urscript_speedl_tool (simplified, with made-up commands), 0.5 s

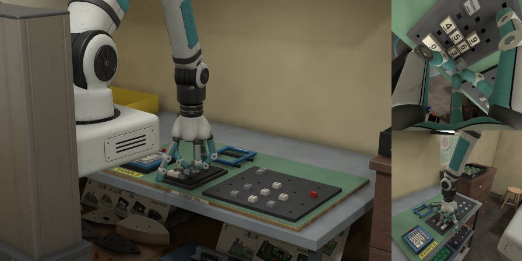R -10 589 1582, 0 100 0, 79 0 -62, 15, tips 0 -17 133, 89 -29 145, 9 12 133, -9 12 133, -91 -29 145. Base. Camera 640, 0 29 96, 100 0 0

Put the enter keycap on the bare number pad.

speedl(in_tool([0.000, 0.000, 0.018, 0.00, 0.00, 0.00]), a=5)
rq_move(255)
set_thumb([0.000, 0.002, -0.002])
set_index([0.000, 0.000, 0.000])
set_middle([-0.002, 0.000, -0.002])
set_ring([0.000, -0.002, -0.001])
set_little([0.000, 0.000, 0.000])
set_base([0.000, 0.000, 0.000])
